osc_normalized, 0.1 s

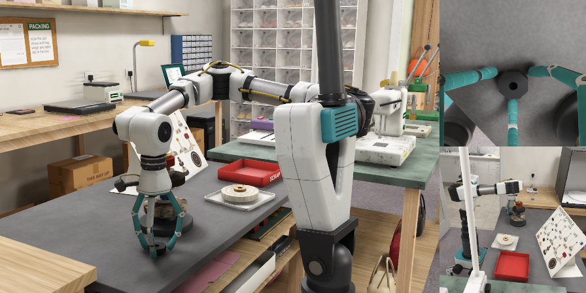R 366 188 16, 1 0 -100, 57 -82 0, 53, tips 0 -32 199, 28 17 199, -30 17 200. Base. Camera -404 931 519, 60 -77 -23, -79 -61 0

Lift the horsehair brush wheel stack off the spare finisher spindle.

[0.000, 0.000, 0.000, 0.000, 0.000, 0.000, 0.36, 0.000, 0.000, 0.000, 0.006, 0.001, 0.000, 0.000, 0.000, 0.000, 0.000, 0.000, 0.000]
